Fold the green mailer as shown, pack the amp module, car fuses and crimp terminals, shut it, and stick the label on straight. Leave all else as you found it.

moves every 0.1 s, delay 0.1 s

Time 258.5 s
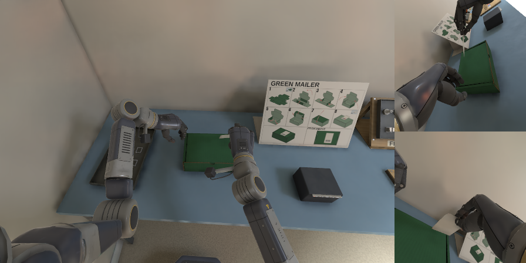C549 R532629355503565576502424565000t515542624i522552626m504554625r487548620l472550610e557635228 L482642362516598506408517465022t514472624i521435625m504435625r488434622l473432609e449626282

R481513501511500500500 L511501508501506500500
R482514501511500500500 L512502508501506500500
R484513500510500500500 L513502509500507500500
R491513500 L515502512500509500500
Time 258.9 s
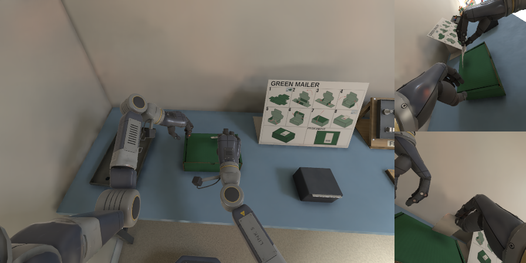C549 R523635356503553585501415553000t515542624i522552626m504554625r487548620l472550610e558635229 L488644366517598505405517474022t514472624i521435625m504435625r488434622l473432609e450622288

R498513499 L519502511500508500500
R501512494 L524503505500504500500
R501512490 L526503500
R500513489t504514495i498488495 L527503497
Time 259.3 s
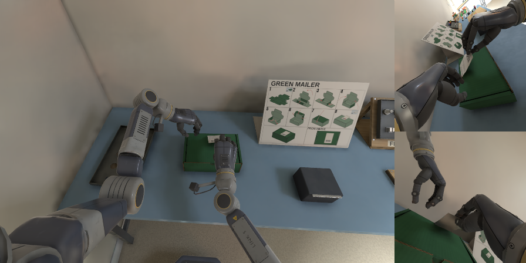C549 R522641354503550586502414550000t515542624i522552626m504554625r487548620l472550610e558635229 L497645370517599502403517483022t514472624i521435625m504435625r488434622l473432609e453617294

R500514489 L527502497
R500514491 L526503498
R500514492 L526503499
R500515493 L526503499
